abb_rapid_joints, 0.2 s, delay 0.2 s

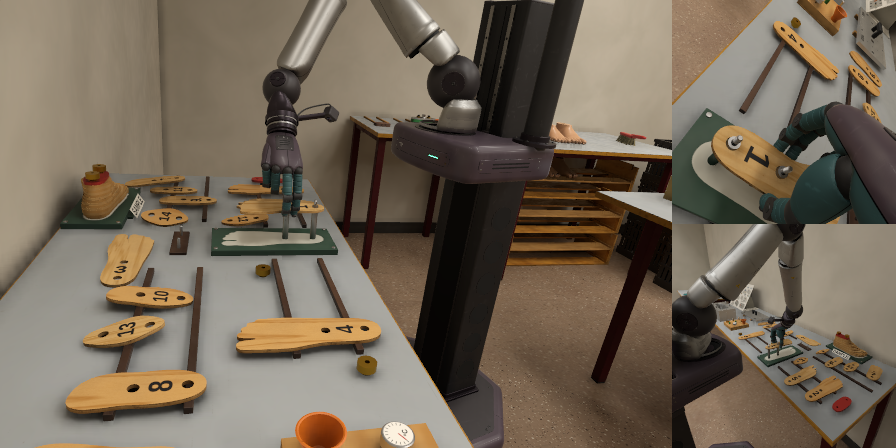R joints 41 47 37 113 23 27 -109, 457 38 83, 0 -1 -100, 28 96 -1, 40, tips 15 18 124, 24 73 125, 6 74 125, -10 42 56, -22 42 51. Torso joints 697. Base. Camera 798 830 378, -46 -81 -35, -88 46 10
MoveAbsJ [41.1,46.7,37.1,112.8,23.0,27.1,-108.9], vmax, fine, tool0;
g_MoveTo 40.4;
Set_thumb [15.5,18.1,124.1];
Set_index [23.7,73.3,125.4];
Set_middle [6.5,73.6,125.4];
Set_ring [-10.5,42.2,56.2];
Set_little [-22.1,41.9,50.7];
Set_torso [696.5];
Set_base [0.0,0.0,0.0];

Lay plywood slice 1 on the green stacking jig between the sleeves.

MoveAbsJ [41.5,54.0,36.6,111.8,21.7,22.2,-112.3], vmax, fine, tool0;
g_MoveTo 25.5;
Set_thumb [16.9,35.6,120.4];
Set_index [22.9,64.3,123.9];
Set_middle [6.1,65.4,123.1];
Set_ring [-10.2,42.0,56.5];
Set_little [-21.6,41.5,50.9];
